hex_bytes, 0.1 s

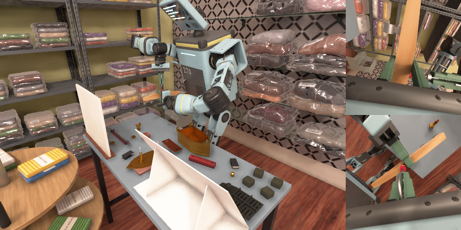R -83 321 1256, 0 100 -2, -100 0 -8, 4. L -101 405 1242, -48 0 88, 1 -100 0, 35. Base. Camera 609, -1 40 91, 100 3 0

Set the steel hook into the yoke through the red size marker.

80180281D800800800FF3800800800800800800FEF800800800
